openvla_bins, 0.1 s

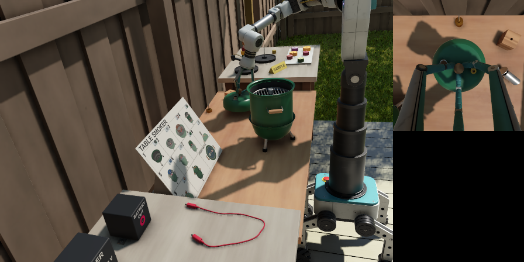R 238 -222 1887, -19 82 53, 74 -24 63, 20, tips 0 -15 198, 14 9 199, -15 9 199. Base. Camera 1578, -14 -87 -47

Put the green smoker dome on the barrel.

128 117 113 128 123 125 27 128 130 127 126 126 126 131 126 126 128 128 128
